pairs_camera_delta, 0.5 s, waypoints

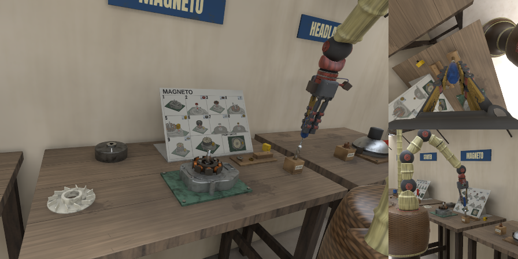R 419 -12 876, -15 90 41, 3 42 -91, 24. Base. Camera 405, 10 -95 -30

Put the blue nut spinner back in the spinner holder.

position x=-8 y=-2 z=+18 rotation rx=-6.7 ry=+0.3 rz=-3.1 grip=-12 | base forward=+0 left=+0 turn_left=+0.0
